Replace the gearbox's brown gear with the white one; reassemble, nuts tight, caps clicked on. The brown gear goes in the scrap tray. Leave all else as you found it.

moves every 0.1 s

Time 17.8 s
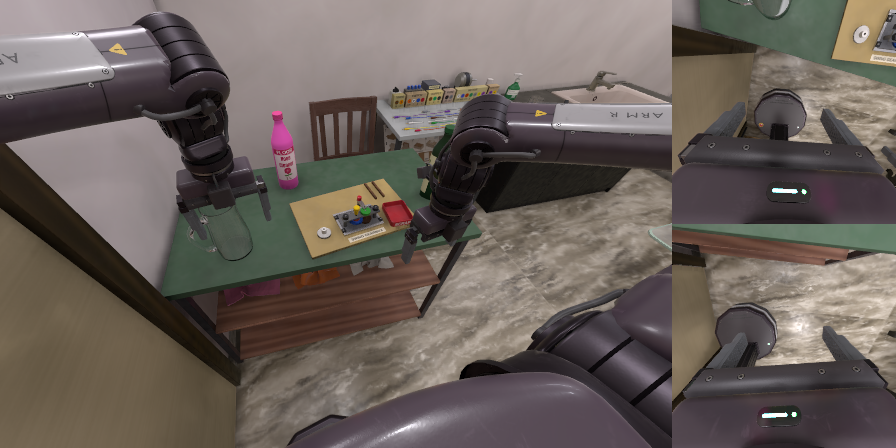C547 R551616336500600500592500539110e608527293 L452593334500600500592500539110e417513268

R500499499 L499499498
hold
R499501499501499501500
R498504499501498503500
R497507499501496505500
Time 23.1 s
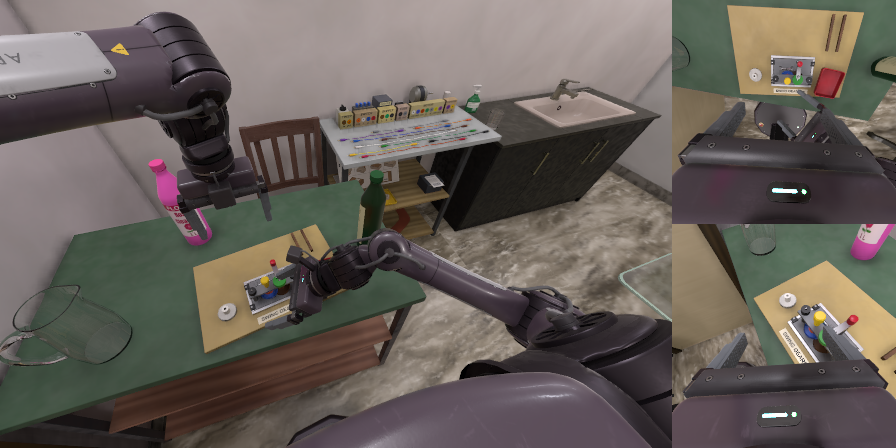C547 R465637318423564503504501600110e587607290 L453593334500600500592500539110e417513268

B528447493
B525451493
B523456494
B520462495
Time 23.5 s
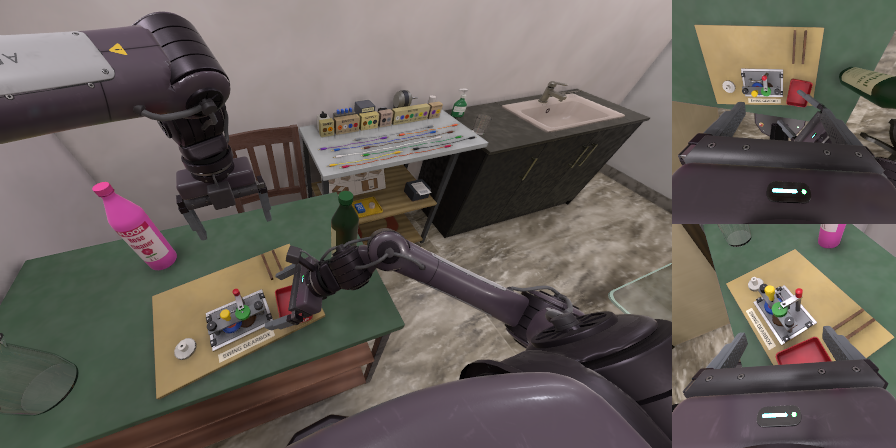C547 R464637318423564503504501600110e586607290 L452593333500600500592500539110e417513268

B517468496
B513475497
B509482498
B505489498
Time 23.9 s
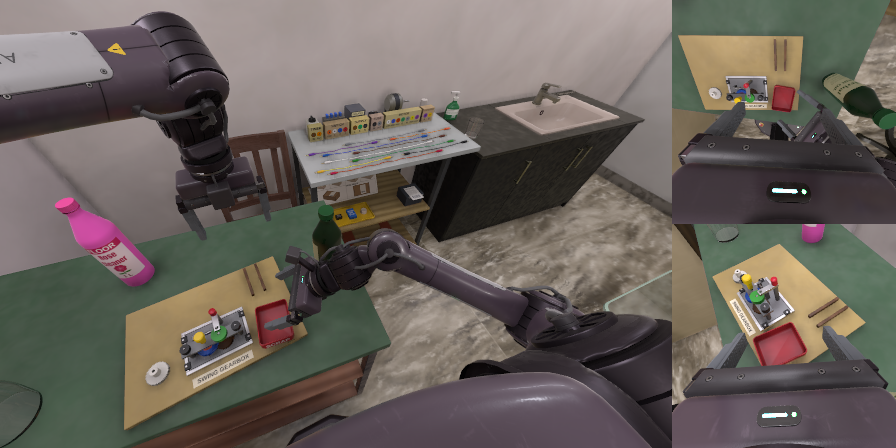C547 R464637317423564503504501600110e586607290 L452593333500600499592501539110e416513267

hold
hold
hold
hold
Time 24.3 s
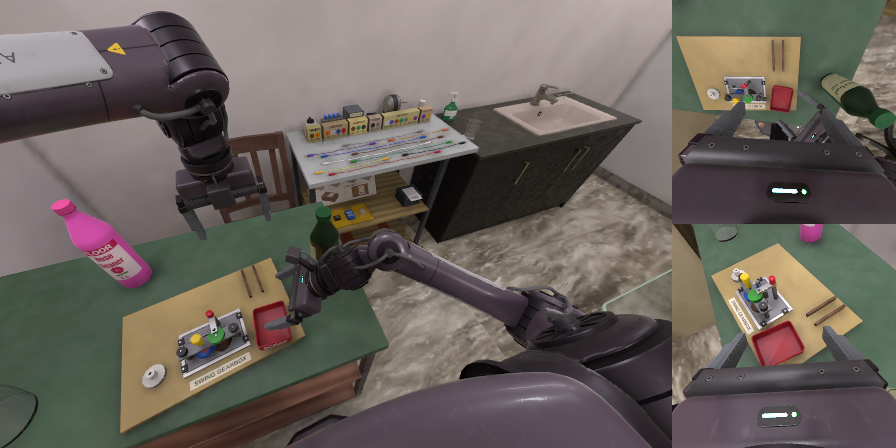C547 R465637318423564503504500600110e587607291 L452593334500600500592500539110e417513268

hold
hold
hold
hold
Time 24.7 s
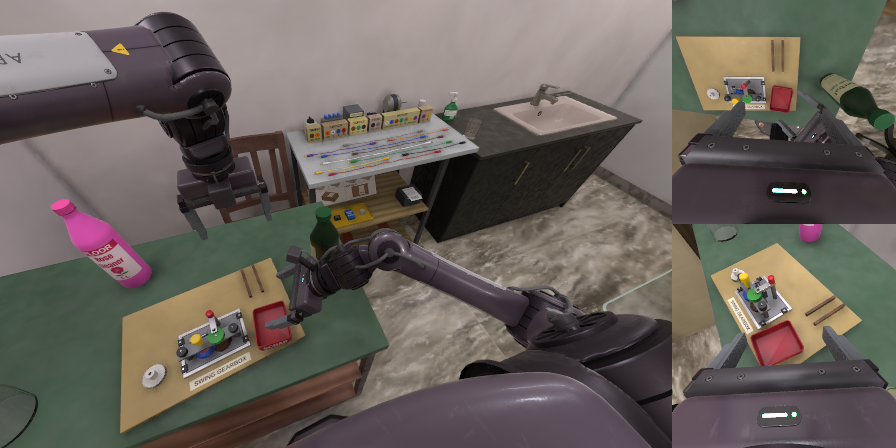C547 R465637318423564503504501600110e587607290 L453593334500600500592500539110e417513268

R499499498500500500460 L498500497500500500460
R499499499500500500460 L496503495500500500460
R500500499500500500460 L493507492500499500460e493499496
R500500499 L487514487e487498491
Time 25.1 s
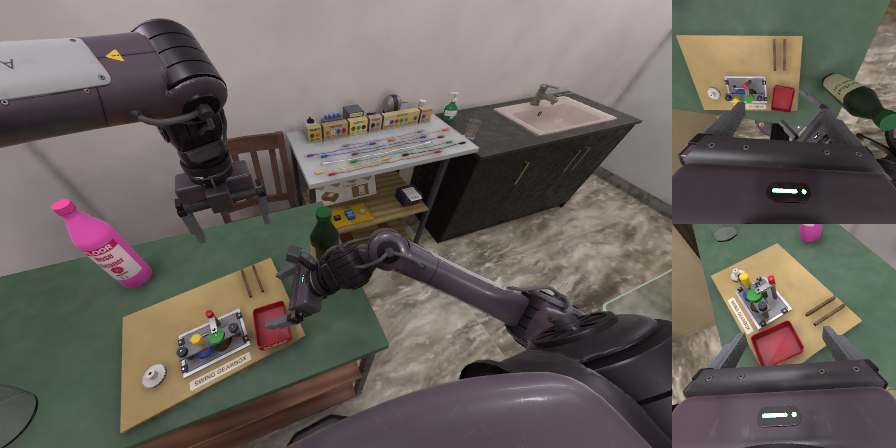C547 R465637318423564503504501600105e587607290 L451595332500600499592501539110e415513267

R500499499500500500460 L482520482501498500500e480503490
R499499499500500500460 L478525479501498500460
R499499499501500500460 L476528477500498499460
R499500499501500500460 L477531477500498499460
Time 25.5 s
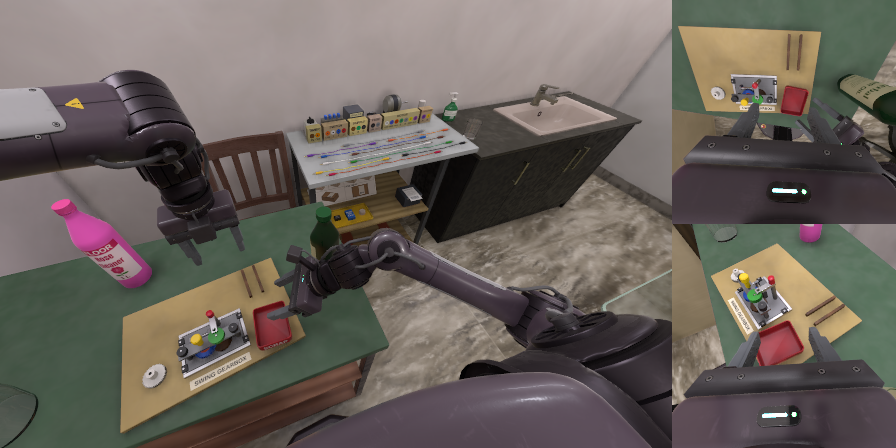C547 R465637318423564503504500600070e587607291 L442606324500600500591500542070e404516262

R500500498500500500460 L478532478500498500460
R501499498500500500460 L479533479500498500460
R501499499500500500460 L480533480500498500465
R500500499500500500467 L482531482500498500500
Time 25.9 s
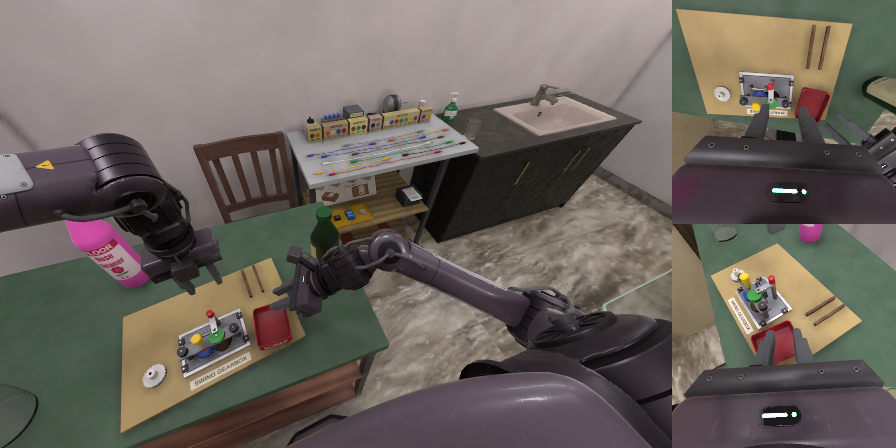C547 R465637318423564503504500600018e587607290 L433620315500600500589500545034e394524257

L485527485500498500500
R500499499 L489519488
L494512492e493511497
L497506496
